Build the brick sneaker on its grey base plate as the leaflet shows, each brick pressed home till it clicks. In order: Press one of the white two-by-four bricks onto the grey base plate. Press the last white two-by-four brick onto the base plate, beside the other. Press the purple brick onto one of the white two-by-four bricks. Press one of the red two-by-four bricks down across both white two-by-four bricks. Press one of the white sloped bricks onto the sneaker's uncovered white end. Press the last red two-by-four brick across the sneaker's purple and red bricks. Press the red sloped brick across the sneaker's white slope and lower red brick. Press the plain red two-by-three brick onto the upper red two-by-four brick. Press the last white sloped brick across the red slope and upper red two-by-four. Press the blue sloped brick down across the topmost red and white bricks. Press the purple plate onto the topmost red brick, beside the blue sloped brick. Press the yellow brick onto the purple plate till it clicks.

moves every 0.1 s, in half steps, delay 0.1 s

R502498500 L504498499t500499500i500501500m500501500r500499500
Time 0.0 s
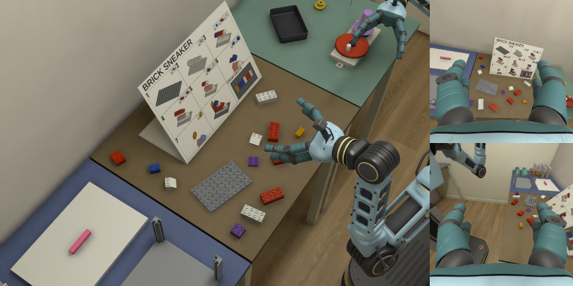C556 R612787525456528415411497545112t519434631i519566631m481566631r481434631e699807546 L539754429430535562558477578112t519566631i519434631m481434631r481566631e589808379

L504504509496508501500t500488500i500512500m500512500r500488500
L505514528492518499500
R504500499 L506530546486528499500t500489500i500511500m500511500r500489500
L508544557481536497500t500489500i500511500m500511500r500489500
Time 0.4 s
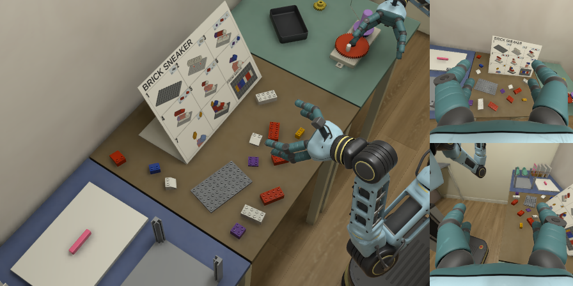C556 R612787525456528415411497545112t519434631i519566631m481566631r481434631e699807546 L539755432433536565562479576096t519555631i519444631m481444631r481556631e589808379

L510554565478540500500t500497501i500505501m500505501r500495501
L510562569478542500500t500487501i500520501m500520501r500480501
L513566571478542502500t500497499i500503499m500503499r500497499
L513572571478542502500t500498499i500501499m500501499r500499499
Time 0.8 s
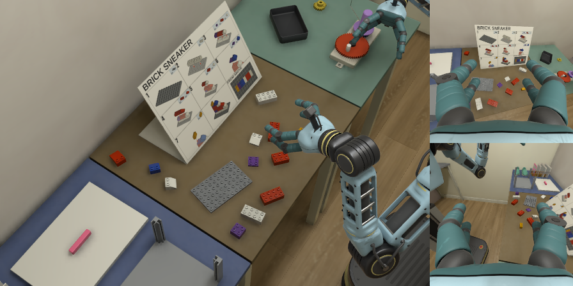C556 R612787525456528415411497545112t519434631i519566631m481566631r481434631e699807546 L541764443449545573577488562073t519546632i519456633m481456633r481544633e590808379

L513574571478540504500t500497499i500505499m500505499r500495499
L513576571479540506500t500501500i500498500m500498500r500502500
L512570567481534506500
L512560557485528505500
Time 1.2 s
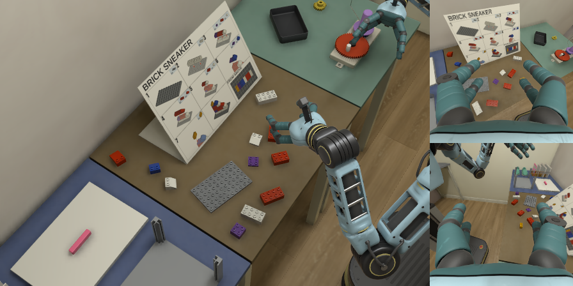C556 R612787525456528415411497545112t519434631i519566631m481566631r481434631e699807546 L542777455465554577590496544070t519544631i519457632m481457632r481543632e591809378

L509540541491518504500
L508522521i500499499m500499499r500501499
hold
L504502501
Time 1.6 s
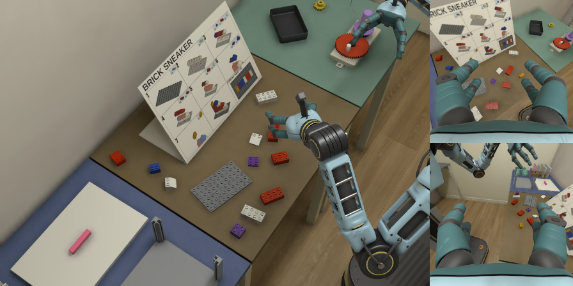C556 R612787525456528415411497545112t519434631i519566631m481566631r481434631e699807546 L544784461471558577594500535075t519546631i519454631m481454631r481546631e590808378

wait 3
L502498500
L504496499
hold
hold
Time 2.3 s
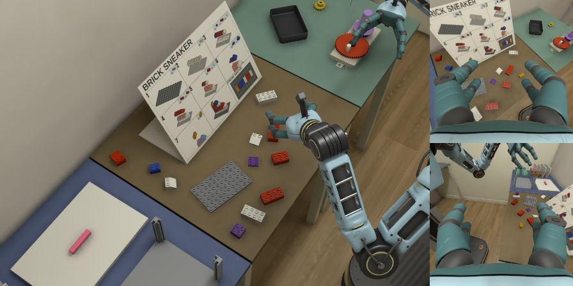C556 R612787525456528415411497545112t519434631i519566631m481566631r481434631e699807546 L544784461472557577594500535075t519546631i519454631m481454631r481546631e591808378

L504498499
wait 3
B504506502
B511515506
B519525510
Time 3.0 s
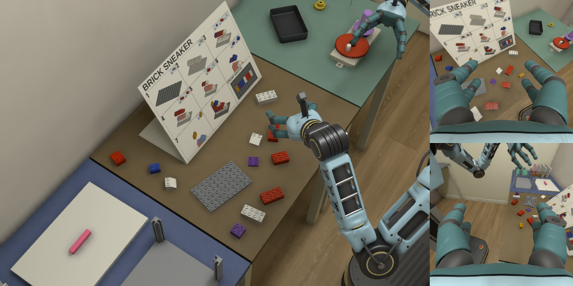C556 R612787525456528414411497545112t519434631i519566631m481566631r481434631e698807546 L544783461471557577594500535075t519546631i519454631m481454631r481546631e590808378

B525533513
B530541516
B533547518
B536550519
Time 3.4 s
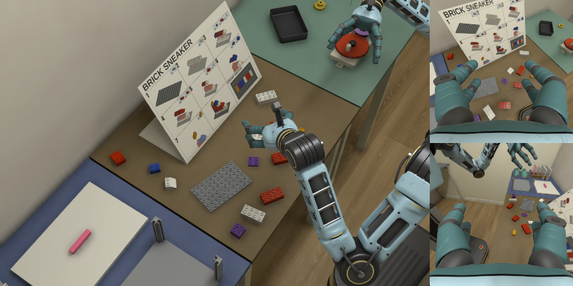C556 R591788520460528413409497541112t519434631i519566631m481566631r481434631e677807543 L525784453468558575592500539075t519546631i519454631m481454631r481546631e575808371

B537551520
B537551520
B535550519
B532545518
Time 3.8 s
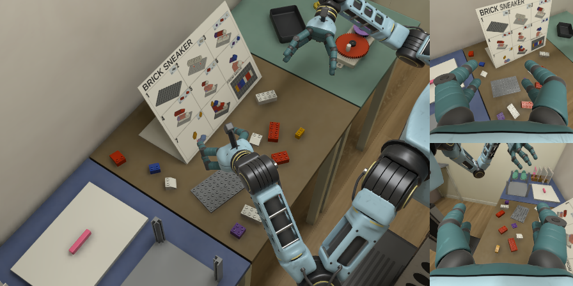C556 R559787509465528411407497536112t519434631i519566631m481566631r481434631e644807538 L498784438464558573590500544075t519546631i519454631m481454631r481546631e552808360

B528539516
B523531512
B516522508
B509513505
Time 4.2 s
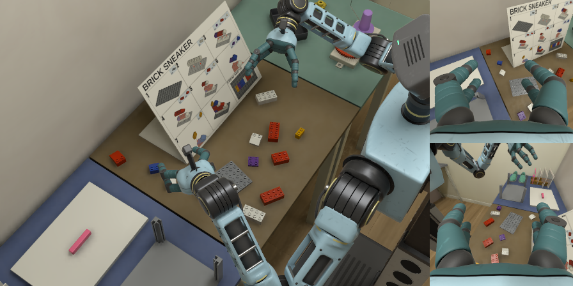C556 R534787498469528409405497531112t519434631i519566631m481566631r481434631e618808532 L476784425461557572588500548075t519546631i519454631m481454631r481546631e535808350

hold
hold
hold
hold
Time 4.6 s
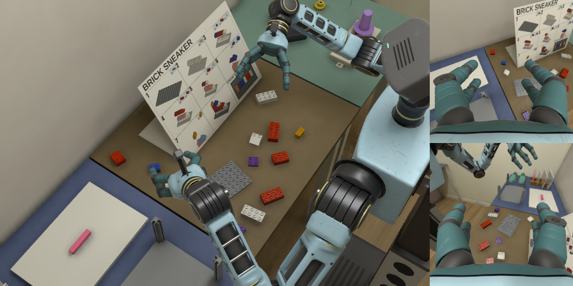C556 R531787497470528409405497530112t519434631i519566631m481566631r481434631e614808531 L473783423460557571587500549075t519546631i519454631m481454631r481546631e532808348

hold
hold
hold
hold
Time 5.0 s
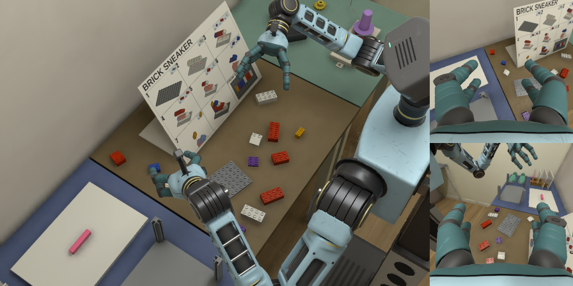C556 R530788497470528409405497530112t519434631i519566631m481566631r481434631e613807531 L473784423460558571587500549075t519546631i519454631m481454631r481546631e532808348

hold
hold
hold
L522518504496510498500
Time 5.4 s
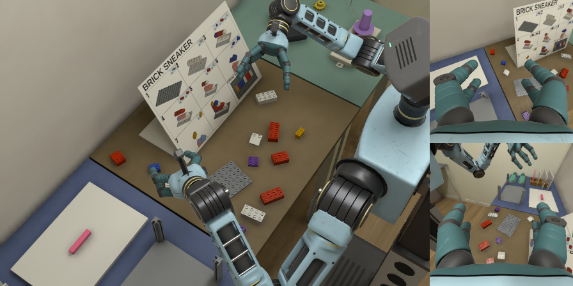C556 R531787497470528409405497530112t519434631i519566631m481566631r481434631e613807531 L473784423460557571587500549075t519546631i519454631m481454631r481546631e532808348

L544536507494522496500
L564544511490532496500
L574540512488540496500
L578534514486542496500
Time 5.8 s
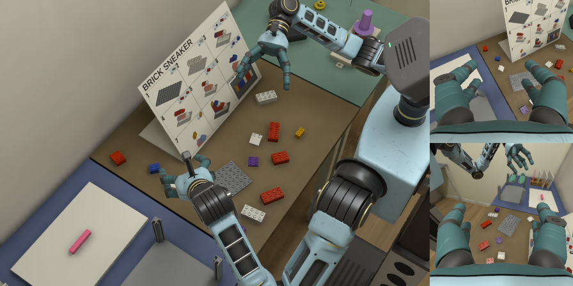C556 R531787497470528409405497530112t519434631i519566631m481566631r481434631e613807531 L480789424469561573592500538075t519546631i519454631m481454631r481546631e535810348

L580530514484544494500
L580526514484544496500
L580528514484546496500
L580536514484546498500
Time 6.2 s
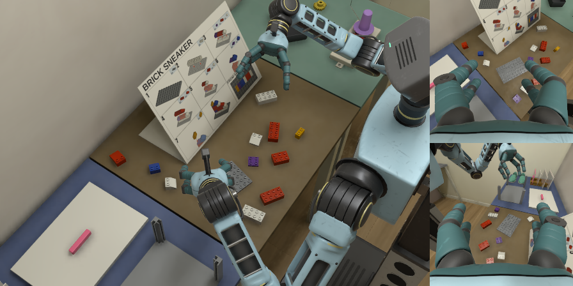C556 R531787497470528409405497530112t519434631i519566631m481566631r481434631e613807531 L493794427488567573599501515075t519546631i519454631m481454631r481546631e537810347

L582544514484546498500
L582558512484544500500
L580570512486544500500
L576586512486542500500
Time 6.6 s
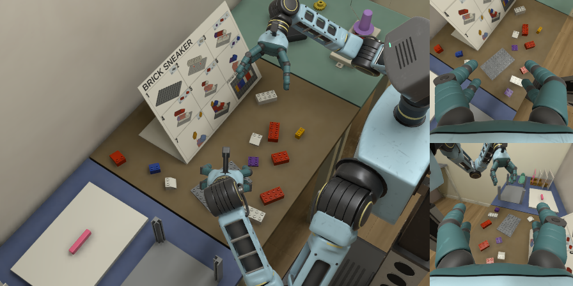C556 R531787497470528409405497530112t519434631i519566631m481566631r481434631e613807531 L506802429506574567599501490075t519546631i519454631m481454631r481546631e538810345

L572600511486540502500
L564612509488538502500e542512491
L554620509490534502500e544510491
L544622507490528502500e540508491
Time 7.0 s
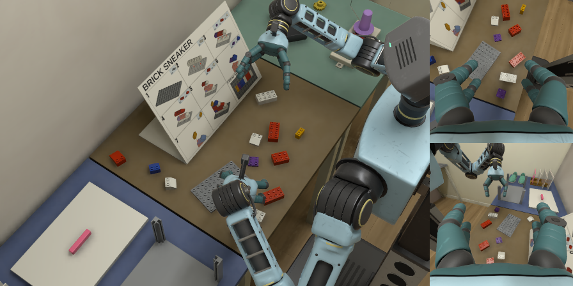C556 R531787497470528409405497530112t519434631i519566631m481566631r481434631e613807531 L518819431520578559595500467075t519546631i519454631m481454631r481546631e544812343

L534622505492522504500e534504491
L526608501494518504500e526504495
L518590502494514504500
L510558500496508502500
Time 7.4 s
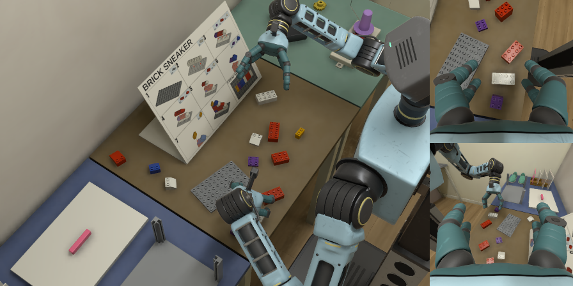C556 R531787497470528409405497530112t519434631i519566631m481566631r481434631e613807531 L523839432526581552589500455075t519546631i519454631m481454631r481546631e551813342

L506530500
hold
hold
hold
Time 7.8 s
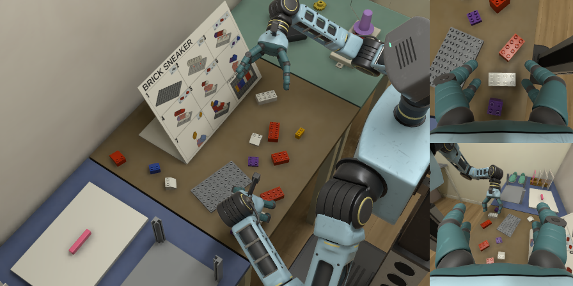C556 R531787497470528409405497530112t519434631i519566631m481566631r481434631e613807531 L524844432527582551588500453075t519546631i519454631m481454631r481546631e552813342

hold
L504520504
L508540506t500496499i500506500m500506500r500494500
L508552506
L506550504t500495500i500506500m500506500r500494500
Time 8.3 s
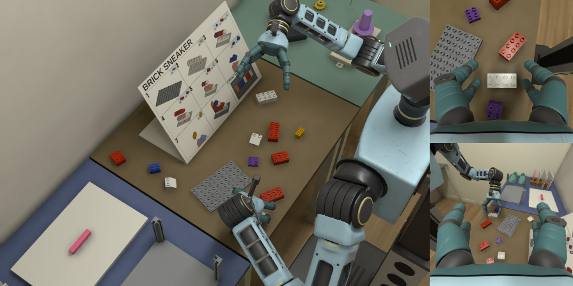C556 R531787497470528409405497530112t519434631i519566631m481566631r481434631e613807531 L524848433527582551588500453071t519544631i519456631m481456631r481544631e552813342

L506534502t500494500i500506500m500506500r500494500
L504518500t500494500i500506500m500506500r500494500
Lt500495500i500505500m500505500r500495500
Lt500495500i500505500m500500501r500500501
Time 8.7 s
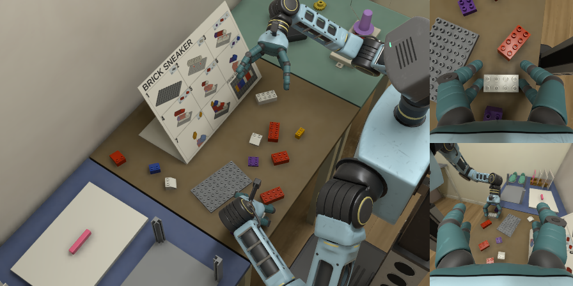C556 R531787497470528409405497530112t519434631i519566631m481566631r481434631e613807531 L525854433527582551588500453058t519537631i519463631m481461631r481538631e554814342

Lt500495500i500505500
Lt500495500i500505500
Lt500495500i500505500
Lt500495500i500505500m500500499
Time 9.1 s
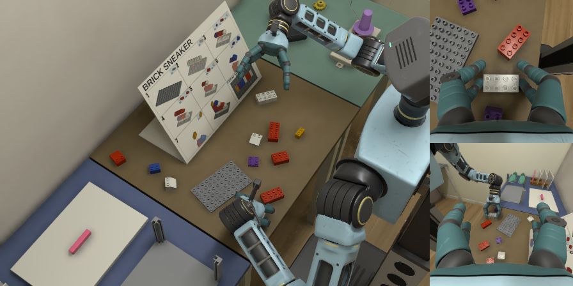C556 R531787497470528409405497530112t519434631i519566631m481566631r481434631e613807531 L525854433527582551588500453047t519532631i519468631m481460632r481539632e554814342

Lt500495500i500505500r500500499
Lt500495500i500505500
Lt500495500i500505500
Lt500495500i500505500
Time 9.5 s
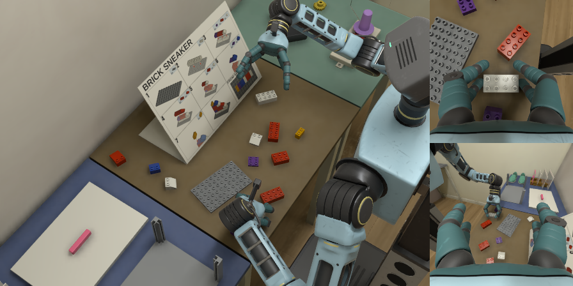C556 R531787497470528409405497530112t519434631i519566631m481566631r481434631e613807531 L525854433527582551588500453036t519526631i519473631m481460631r481539631e554814342

Lt500496500i500505500
Lt500496500i500505500
Lt500496500i500504500
Lt500496500i500504500
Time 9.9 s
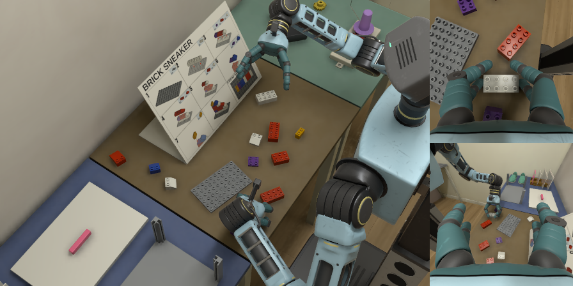C556 R531787497470528409405497530112t519434631i519566631m481566631r481434631e613807531 L525854433527582551588500453025t519520631i519479631m481460631r481539631e554814342

Lt500496500i500504500
Lt500496500i500504500
Lt500496500i500504500
Lt500496500i500504500
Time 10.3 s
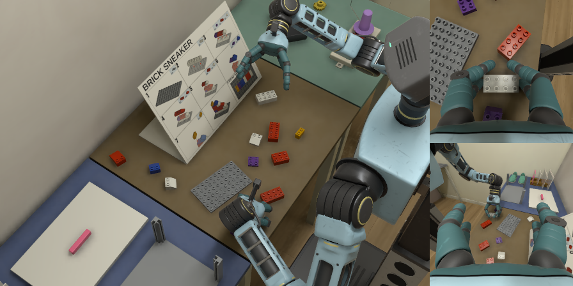C556 R531787497470528409405497530112t519434631i519566631m481566631r481434631e613807531 L525854433527582551588500453016t519516631i519483631m481460631r481539631e554814342

Lt500496500i500504500
Lt500496500i500504500
Lt500496500i500504500
Lt500496500i500504500
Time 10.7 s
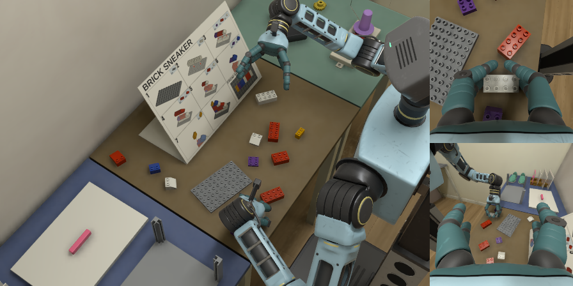C556 R531787497470528409405497530112t519434631i519566631m481566631r481434631e613807531 L525854433527582551588500453007t519511631i519487631m481460631r481539631e554814342

Lt500496500i500504500
L502494500t500496500i500499500
L502478500t500498499i500503499m500505500r500495500e498502504
L502458500t500491495i500515493m500520498r500481498e492500502
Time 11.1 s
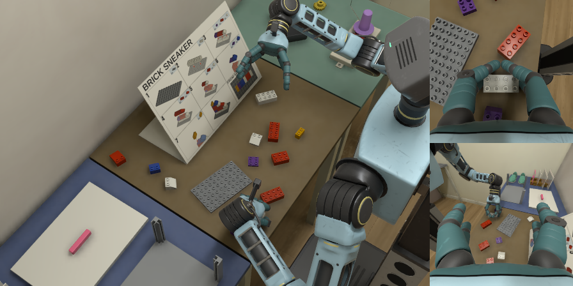C556 R531787497470528409405497530112t519434631i519566631m481566631r481434631e613807531 L525854433527582551588500453000t519506631i519490631m481460631r481539631e554814342

L502444500t500498500i500504500m500501500r500499500e488498502
L502442500i500503501e484496500
L502458498m500499500
Lt500498499i500504498m500506500r500494500
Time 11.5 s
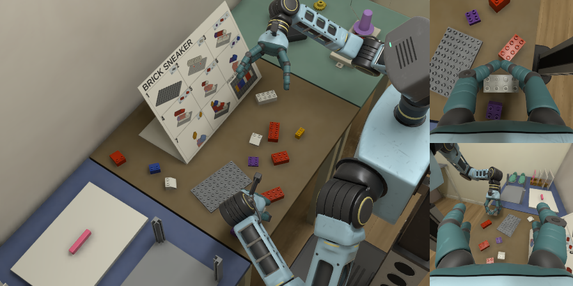C556 R531787497470528409405497530112t519434631i519566631m481566631r481434631e613807531 L525845433526582551589500453000t519506631i519492631m481461631r481539631e552814342

Lm500507500r500493500
L502496500t500497498i500505497m500508500r500492500
hold
Lt500497499
L502498500500498500500
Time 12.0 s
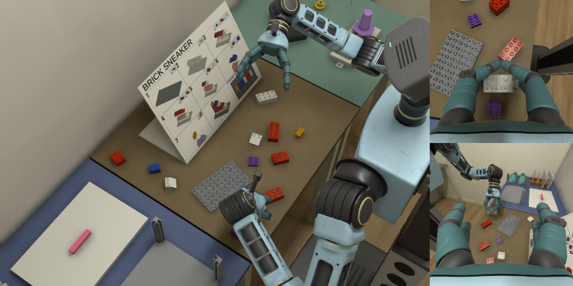C556 R531787497470528409405497530112t519434631i519566631m481566631r481434631e613807531 L525843433527582551588500453000t519505630i519493631m481462631r481538631e552813342

L496494502500488500500
L488488506500476500500
L478484514500464500500t500498499
L470484519500458500500
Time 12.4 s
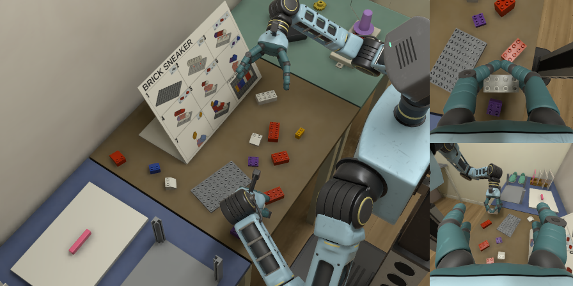C556 R531787497470528409405497530112t519434631i519566631m481566631r481434631e613807531 L523842434523582553592500461000t519505631i519493631m481462631r481538631e552814342

L464486523500454500500
L459490527500452500500e503524528
L457494529500452500500e501526532
L455496529500452500500i500504499e497528536
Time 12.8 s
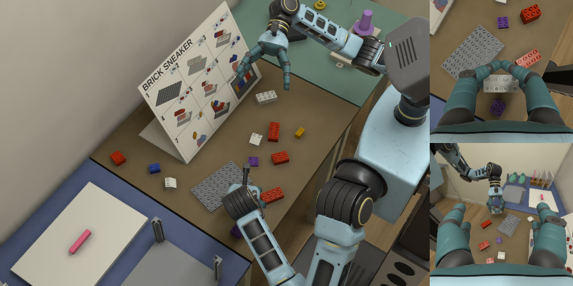C556 R531787497470528409405497530112t519434631i519566631m481566631r481434631e613807531 L517840438509582556599499485000t519506631i519493631m481462631r481538631e553816345

L453498531500452502500e495526538
L451498531500452502500e493526542
L451500531500452502500t500498499i500504498
L451502529500452500500
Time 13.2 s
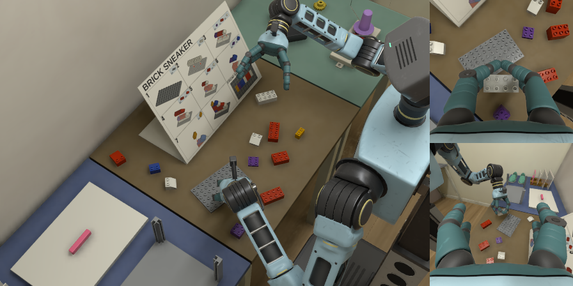C556 R531787497470528409405497530112t519434631i519566631m481566631r481434631e613807531 L508840443493582556599499512000t519506631i519493631m481462631r481538631e552820351

L453506529500452500500
L453508529500452502500
L455512527500452502500e501524554
L459514525500454502500e505522554
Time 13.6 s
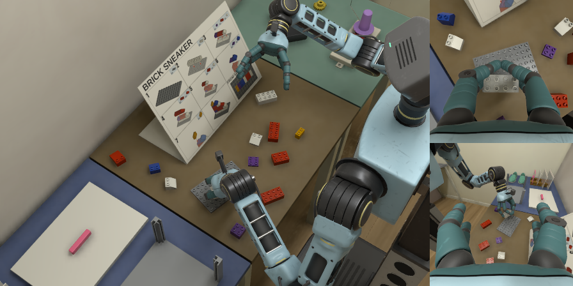C556 R531787497470528409405497530112t519434631i519566631m481566631r481434631e613807531 L500842448479583552592499539000t519506631i519493631m481462631r481538631e551824359

L466518521500456500500
L474522515500462500500e503512532
L484518508500472502500e498506516
hold
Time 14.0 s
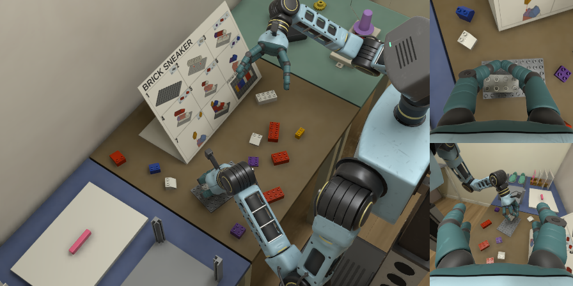C556 R531787497470528409405497530112t519434631i519566631m481566631r481434631e613807531 L494845451467583546580499560000t519506631i519493631m481462631r481538631e551827366

Li500503498
hold
L502500498500500500500
hold
Lt500499499
L502498500
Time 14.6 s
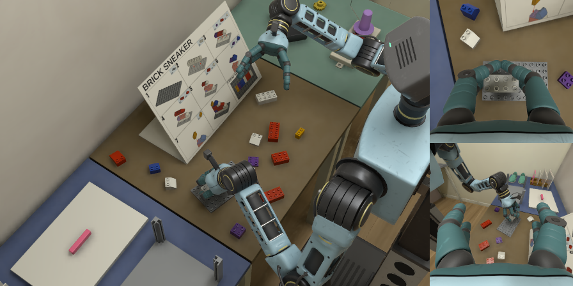C556 R531787497470528409405497530112t519434631i519566631m481566631r481434631e613808531 L493846451464583544578500563000t519506630i519492630m481462631r481538631e551828367

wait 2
L502508502
L502520504498502500500e492494494
L504526504e488492488
L502526502e486490484
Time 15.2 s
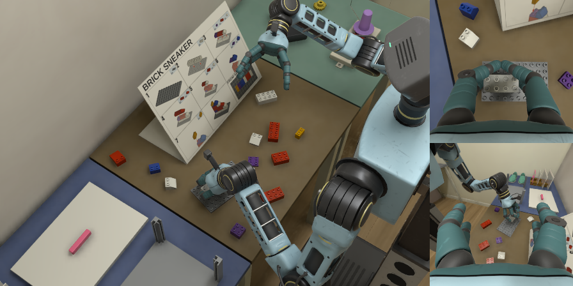C556 R531787497470528409405497530112t519434631i519566631m481566631r481434631e613807531 L493847452465583544578500563000t519506630i519493630m481462631r481538631e551827367

L502518500500500500500e490494488
Lt500498500i500504499
hold
hold
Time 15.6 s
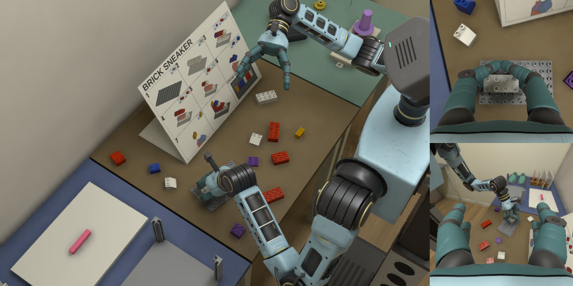C556 R531787497470528409405497530112t519434631i519566631m481566631r481434631e613807531 L493851452465583543578500563000t519506630i519493630m481462631r481538631e549826364

Lt500498499
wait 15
L502500500
hold
L502502500
L500502498
L500504498
hold
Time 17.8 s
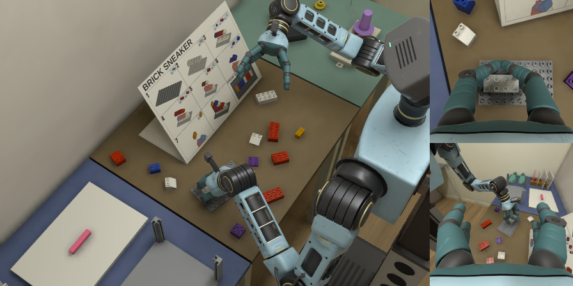C556 R531787497470528409405497530112t519434631i519566631m481566631r481434631e613807531 L493851452465583543578500563000t519506630i519493631m481462631r481538631e549826364

L502504498
hold
hold
L502502500
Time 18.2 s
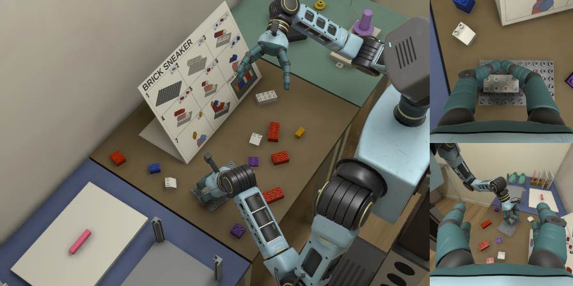C556 R531787497470528409405497530112t519434631i519566631m481566631r481434631e613807531 L493852452465583543578500563000t519506630i519493631m481462631r481538631e549826364

hold
hold
L502498500
L502494500
L502492500
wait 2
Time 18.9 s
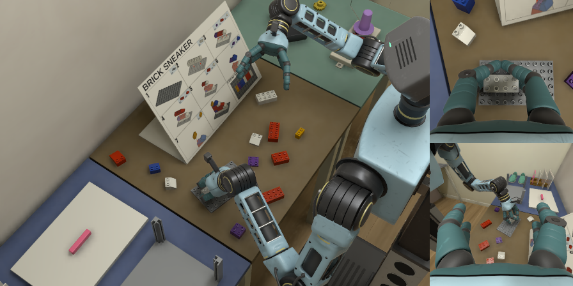C556 R531787497470528409405497530112t519434631i519566631m481566631r481434631e613807531 L493851452465583543578500563000t519506630i519493631m481462631r481538631e549826364

hold
L502500500
hold
L502502500
L502502498
